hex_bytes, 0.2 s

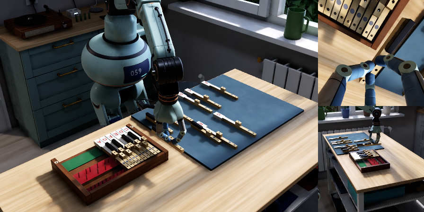R 22 732 998, 1 100 4, 75 -3 66, 10, tips 0 -2 144, 16 8 146, -18 8 146. Base. Camera 837, -1 52 85, 100 1 0

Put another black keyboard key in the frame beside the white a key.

9095F47EF7E08177FDFFF800800800800800800800800800800800800
